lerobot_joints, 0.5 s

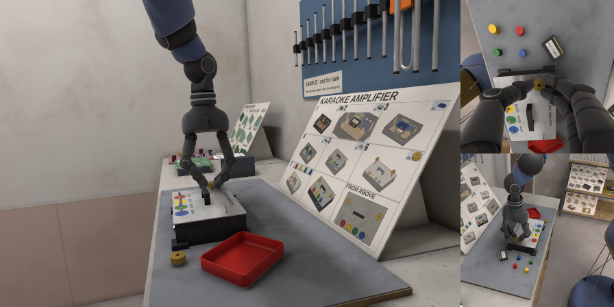R joints 139 11 -132 112 -45 34 -150, 676 12 85, 0 0 -100, 92 -40 0, 12, tips 0 -18 177, 15 18 178, -15 17 178. Torso joints 450. Base. Camera 419 -614 252, 45 88 -16, 88 -46 -7
{"j1.pos": 139.0, "j2.pos": 10.7, "j3.pos": -132.3, "j4.pos": 111.8, "j5.pos": -44.8, "j6.pos": 34.2, "j7.pos": -149.8, "grip.pos": 8, "thumb_x.pos": 0.0, "thumb_y.pos": -17.7, "thumb_z.pos": 176.6, "index_x.pos": 15.2, "index_y.pos": 17.9, "index_z.pos": 177.6, "middle_x.pos": -15.2, "middle_y.pos": 16.5, "middle_z.pos": 177.7, "t1.pos": 449.9, "forward.pos": 0.0, "left.pos": 0.0, "turn_left.pos": 0.0}

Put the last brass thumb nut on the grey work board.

{"j1.pos": 139.3, "j2.pos": 11.0, "j3.pos": -132.3, "j4.pos": 111.8, "j5.pos": -44.5, "j6.pos": 34.6, "j7.pos": -152.0, "grip.pos": 0, "thumb_x.pos": 0.0, "thumb_y.pos": -8.8, "thumb_z.pos": 173.3, "index_x.pos": 15.2, "index_y.pos": 12.8, "index_z.pos": 176.1, "middle_x.pos": -15.2, "middle_y.pos": 12.0, "middle_z.pos": 176.3, "t1.pos": 449.9, "forward.pos": 0.0, "left.pos": 0.0, "turn_left.pos": 0.0}
